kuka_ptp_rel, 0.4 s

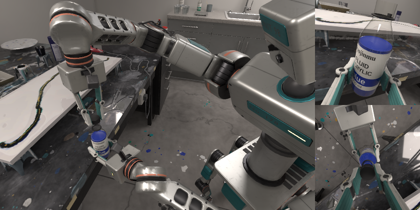R joints 150 31 -98 65 -121 134 -120, 730 -289 241, 0 0 -100, 96 27 0, 30. L joints 84 -12 -47 69 -133 47 -39, 735 -300 91, 31 -92 -25, -95 -32 0, 50. Torso joints 91. Camera 780 164 609, -42 -68 -61, -86 51 3

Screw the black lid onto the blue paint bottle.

R: PTP_REL {A1 -0.80, A2 0.48, A3 0.43, A4 1.00, A5 0.01, A6 -0.83, A7 1.07}
R: GRIP(20.4)
L: GRIP(44.3)
